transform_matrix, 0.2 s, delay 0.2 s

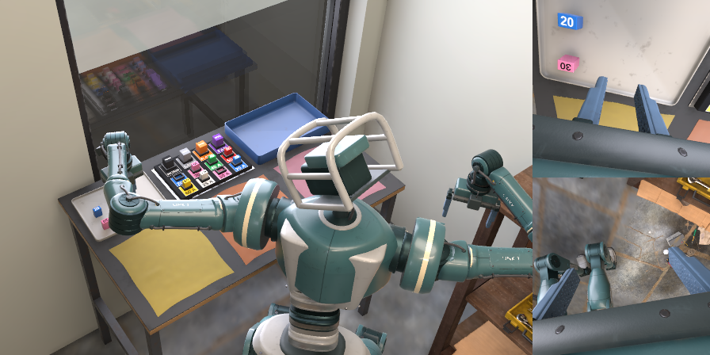R 327 -321 153, 0 0 -100, -1 -100 0, 110. L 144 648 88, 0 -1 -100, 81 -59 1, 35. Base. Camera -1021 -112 1493, 69 19 -70, 30 -95 3
right matrix: 1.000 -0.008 0.001 0.327 -0.008 -1.000 0.005 -0.321 0.001 -0.005 -1.000 0.153; gripper: 0.110
left matrix: 0.589 0.808 0.003 0.144 0.808 -0.589 -0.006 0.648 -0.003 0.006 -1.000 0.088; gripper: 0.035
base: 0.000 0.000 0.000

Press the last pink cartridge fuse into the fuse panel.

left matrix: 0.589 0.808 0.003 0.083 0.808 -0.589 -0.006 0.685 -0.003 0.006 -1.000 0.082
